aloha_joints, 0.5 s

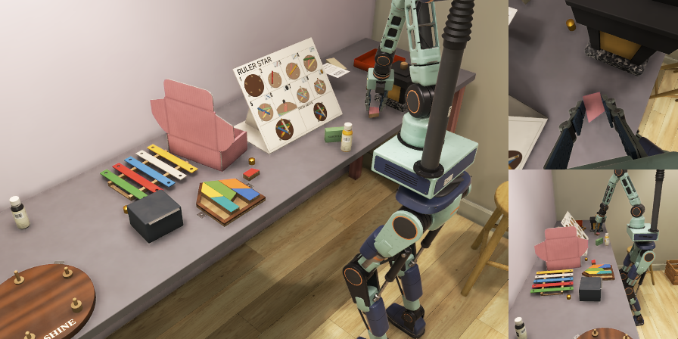R joints 28 23 -5 136 -58 5 -102, 374 -249 49, 22 -26 -94, -79 -62 -2, 39. Torso joints 402. Base. Camera -663 1407 1124, 59 -55 -59, -70 -72 -2
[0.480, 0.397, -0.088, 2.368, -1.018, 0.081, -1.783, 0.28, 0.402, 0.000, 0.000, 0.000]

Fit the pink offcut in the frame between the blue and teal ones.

[0.549, 0.187, 0.219, 2.394, -0.742, 0.403, -1.736, 0.00, 0.402, 0.000, 0.000, 0.000]
